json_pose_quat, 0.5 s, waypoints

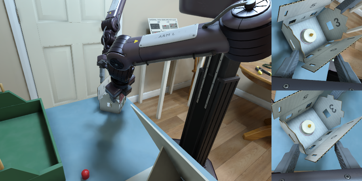R 414 -178 98, 21 56 -80, 87 28 41, 65. L 403 -53 98, -21 -56 -80, -87 -28 42, 65. Base. Camera 628 521 462, -40 -78 -48, -90 43 7
{"right": {"position": [0.414, -0.178, 0.098], "rotation": [0.071, -0.518, -0.795, -0.307], "gripper": 0.065}, "left": {"position": [0.403, -0.053, 0.098], "rotation": [0.307, 0.796, -0.517, 0.069], "gripper": 0.065}, "base": [0.000, 0.000, 0.000]}

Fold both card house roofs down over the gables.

{"right": {"position": [0.415, -0.176, 0.094], "rotation": [0.052, -0.507, -0.788, -0.346]}, "left": {"position": [0.404, -0.056, 0.096], "rotation": [0.326, 0.792, -0.513, 0.056]}, "base": [0.000, -0.001, 0.000]}
